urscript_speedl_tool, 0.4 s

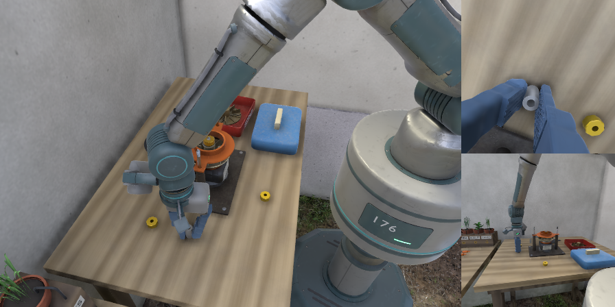R -101 601 373, 1 100 0, -100 1 8, 16. Base. Camera 620, 0 69 72, 100 0 0

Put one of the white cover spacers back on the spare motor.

speedl(in_tool([0.001, 0.000, -0.006, 0.00, 0.00, 0.00]), a=5)
rq_move(255)
set_base([0.000, 0.000, 0.000])
